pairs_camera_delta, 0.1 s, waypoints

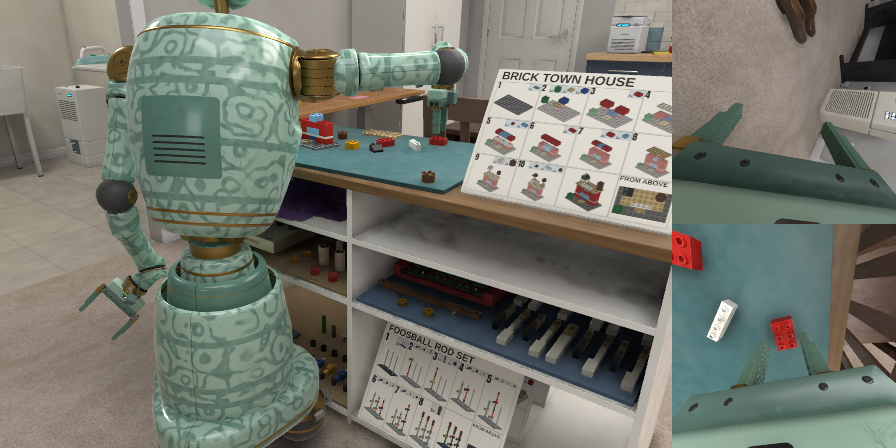R 319 -294 1613, 1 94 35, 53 -30 79, 43. L -673 278 1490, -71 71 -3, -70 -70 -15, 110. Base. Camera 1148, -1 -93 -36

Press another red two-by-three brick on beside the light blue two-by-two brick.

R: position x=+0 y=+20 z=+7 rotation rx=-0.2 ry=+0.3 rz=-0.2 | L: position x=+0 y=+0 z=+0 | base forward=+0 left=+0 turn_left=+0.1
